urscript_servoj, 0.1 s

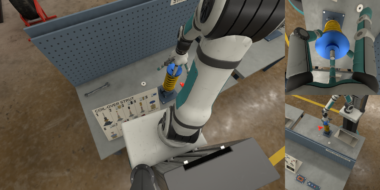R joints 28 11 128 0 41 8, 412 -188 330, 0 0 -100, 81 -59 0, 89, tips 0 -53 147, 95 -31 143, 31 43 147, -30 42 147, -90 -29 144. Torso joints 757. Base. Head -19 64. Camera 1 166 983, 42 -14 -90, -32 -95 0
servoj([0.4923, 0.1931, 2.2393, 0.0005, 0.7100, 0.1339])
rq_move(112)
set_thumb([0.000, -0.053, 0.147])
set_index([0.095, -0.031, 0.143])
set_middle([0.031, 0.043, 0.147])
set_ring([-0.030, 0.042, 0.147])
set_little([-0.090, -0.029, 0.144])
set_torso([0.757])
set_base([0.000, 0.000, 0.0000])
set_head([-0.3287, 1.1119])

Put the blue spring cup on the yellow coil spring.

servoj([0.4913, 0.2248, 2.2470, 0.0009, 0.6686, 0.1346])
rq_move(135)
set_thumb([0.000, -0.038, 0.144])
set_index([0.101, -0.033, 0.140])
set_middle([0.023, 0.031, 0.144])
set_ring([-0.023, 0.031, 0.145])
set_little([-0.091, -0.030, 0.144])
